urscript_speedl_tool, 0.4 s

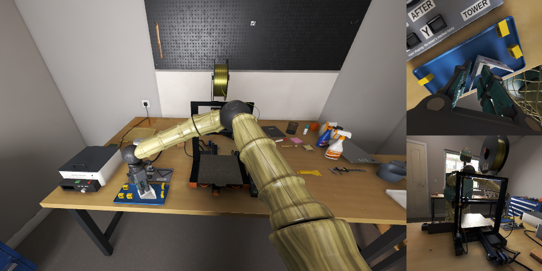R -320 640 516, 0 100 0, 68 0 -73, 24. Base. Camera 699, 0 52 86, 100 0 0

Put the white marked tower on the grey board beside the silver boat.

speedl(in_tool([-0.003, 0.000, 0.001, 0.00, 0.00, 0.00]), a=5)
rq_move(200)
set_base([0.000, 0.000, 0.000])
